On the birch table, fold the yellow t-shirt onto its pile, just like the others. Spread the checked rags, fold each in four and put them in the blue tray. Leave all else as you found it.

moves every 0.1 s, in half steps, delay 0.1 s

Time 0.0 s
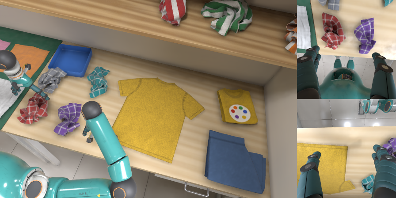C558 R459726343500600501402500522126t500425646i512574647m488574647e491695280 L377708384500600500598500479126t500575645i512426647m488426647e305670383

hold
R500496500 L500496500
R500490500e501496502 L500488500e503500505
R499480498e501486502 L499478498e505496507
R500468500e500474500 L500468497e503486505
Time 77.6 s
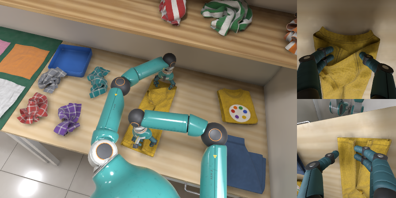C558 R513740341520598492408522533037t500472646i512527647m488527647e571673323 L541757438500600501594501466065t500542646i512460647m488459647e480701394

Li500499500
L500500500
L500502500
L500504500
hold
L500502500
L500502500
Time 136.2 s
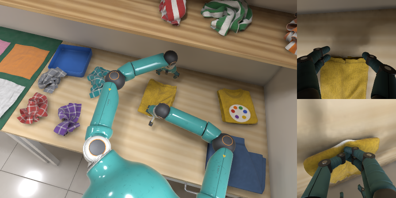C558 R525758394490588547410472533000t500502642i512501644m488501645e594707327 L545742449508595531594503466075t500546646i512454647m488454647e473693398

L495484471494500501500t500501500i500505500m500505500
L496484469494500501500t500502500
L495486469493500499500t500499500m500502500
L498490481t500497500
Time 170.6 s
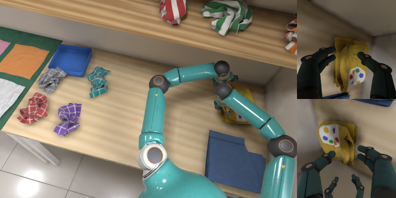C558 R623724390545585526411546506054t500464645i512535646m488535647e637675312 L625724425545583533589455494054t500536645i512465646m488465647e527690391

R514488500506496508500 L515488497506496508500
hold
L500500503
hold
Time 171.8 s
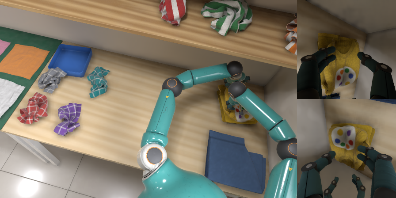C558 R640724389551584518414550505054t500464645i512535646m488535647e642676311 L642725422550582527586450494054t500536645i512465646m488465647e542692387

R540510499493504493500 L540510494494502492500
R536512499495504493500 L537512494494502492500
R533512499495504493500 L534514493495504493500
R529512499494502495500e498504501 L528514495497502495500
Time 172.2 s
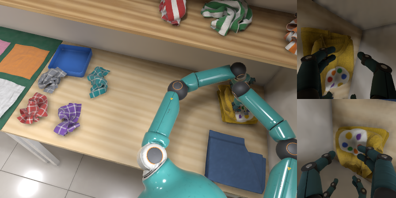C558 R647727388555583514416554506054t500464645i512535646m488535647e643678311 L649727421554581523584445495054t500536645i512465646m488465647e547694386

R523514498495502496500e498502501 L524514496497502495500
R516514499498502497500 L518514497
R512516499498500497500 L512516499499500498500
R507518500499500498500 L506518498499500498500
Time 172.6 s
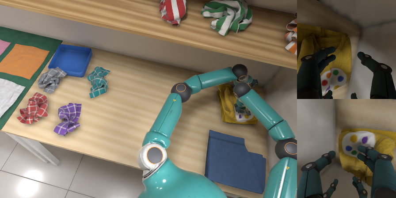C558 R652730388557581510418557505054t500464645i512535646m488535647e643680312 L654730420557580521582443495054t500536645i512465646m488465647e551697384

R503520500 L502520499
R500522500 L500524500
R499526498 L500528500
R499530498 L500530500
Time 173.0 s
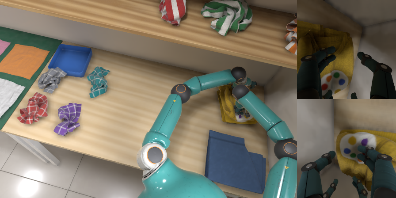C558 R653735388558581510418558505054t500464645i512535646m488535647e644682312 L655735420557580520582443495054t500536645i512465646m488465647e551700385

R500528500 L500528500
R500522500 L500522500
R500518500 L500516500
R497512500 L496512501
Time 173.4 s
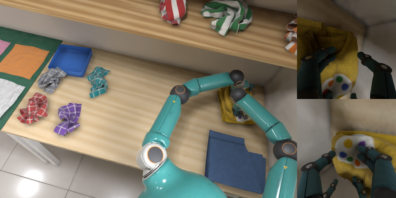C558 R653740388558581510418557505054t500464645i512535646m488535647e644685313 L655740420557580520582443495054t500536645i512465646m488465647e550702385

R493508500 L493508500
R486504500 L487504502
R483504500 L484504501
R480502502 L480504502
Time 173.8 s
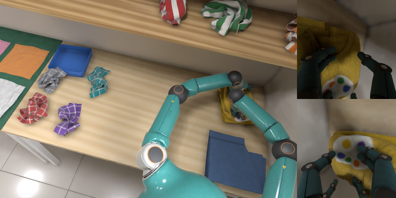C558 R650741388558581510418558505054t500464645i512535646m488535647e643685313 L652742420557580520582443495054t500536645i512465646m488465647e547703386

R477502502 L478502500
R477502502i500501500 L478502500
R481502501 L480502502
R482502503m500501500 L482502503
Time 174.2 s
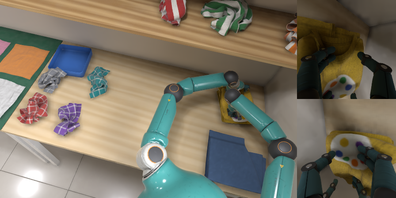C558 R646742388558581510418558505054t500464645i512535646m488535647e641686314 L648742420557580520582443495054t500536645i512465646m488465647e543703388

R484502501 L484500501
R483502500 L484500501
R484502499 L484502501
R486502500i500502500 L486502500
